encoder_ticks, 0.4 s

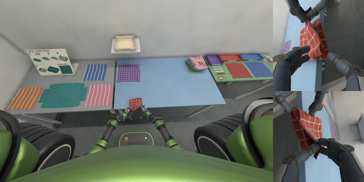R joints -16 -22 88 26 -42 -25, 408 -57 808, 79 50 -35, 41 -1 91, 0, tips 0 -6 142, 12 8 145, -12 8 144. L joints -18 -19 86 24 -55 -18, 388 40 779, 67 -52 -53, -61 1 -79, 39, tips 0 29 146, 12 -28 147, -12 -28 147. Torso joints 746. Base. Camera 96 -3 1733, 48 -2 -88, -4 -100 0
1871,1793,3049,2339,1573,1768,0,0,-6,142,12,8,145,-12,8,144,1845,1827,3030,2323,1423,1846,39,0,29,146,12,-28,147,-12,-28,147,746,0,0,2048

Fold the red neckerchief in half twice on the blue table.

1880,1801,3032,2347,1570,1755,0,0,3,138,12,0,141,-12,1,141,1845,1827,3030,2323,1423,1846,39,0,28,146,12,-28,147,-12,-27,147,746,0,0,2048
